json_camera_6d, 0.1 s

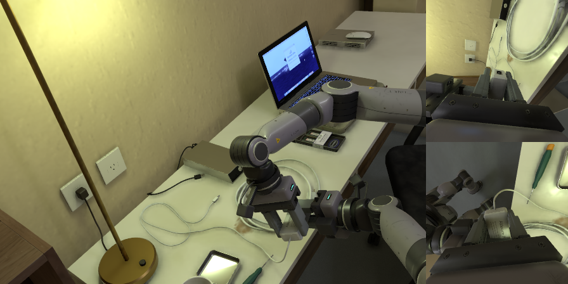R 169 186 835, 47 81 36, -79 20 58, 46. L 183 163 886, -72 11 69, 47 81 36, 31. Camera 780, -18 -81 -56
{"right": {"position": [0.169, 0.186, 0.835], "rotation": [-0.400, 0.554, -0.730, -0.788, 0.199, 0.583], "gripper": 0.046}, "left": {"position": [0.183, 0.163, 0.886], "rotation": [0.518, -0.576, 0.632, 0.466, 0.810, 0.356], "gripper": 0.031}}

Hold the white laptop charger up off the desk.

{"right": {"position": [0.169, 0.186, 0.835], "rotation": [-0.401, 0.552, -0.731, -0.785, 0.205, 0.585], "gripper": 0.059}, "left": {"position": [0.183, 0.163, 0.885], "rotation": [0.519, -0.574, 0.633, 0.459, 0.812, 0.360], "gripper": 0.000}}
